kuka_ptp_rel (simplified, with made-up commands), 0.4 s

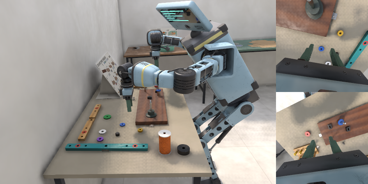R joints 129 27 -79 119 -77 99 -79, 392 -75 203, 0 0 -100, 13 99 0, 46. L joints 118 56 -83 89 88 -94 33, 556 370 111, -1 0 -100, 0 100 0, 56. Torso joints 341. Base. Camera 420 1377 617, 8 -92 -38, -100 -5 -7

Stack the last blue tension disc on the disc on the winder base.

R: PTP_REL {A1 2.20, A2 18.96, A3 0.79, A4 5.28, A5 3.37, A6 1.96, A7 -15.88}
L: PTP_REL {A1 -5.24, A2 -6.24, A3 -2.19, A4 -13.41, A5 -3.36, A6 7.38, A7 -6.78}
SET_torso({t1 1.2})
